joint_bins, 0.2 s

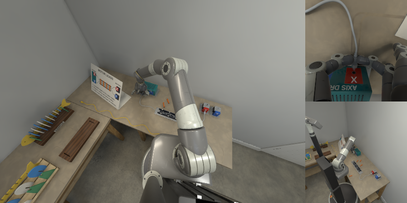R joints -16 65 27 77 -47 52 -38, 604 367 834, 0 4 -100, 22 98 4, 5, tips 0 -17 158, 30 97 176, 0 12 160, -30 95 177. Torso joints 838. Base. Camera 8 167 1693, 52 8 -85, 15 -99 0

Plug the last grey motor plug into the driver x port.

128 131 128 123 128 131 124 0 128 128 128 128 128 128 128 128 128 128 128 128 128 128 128 128
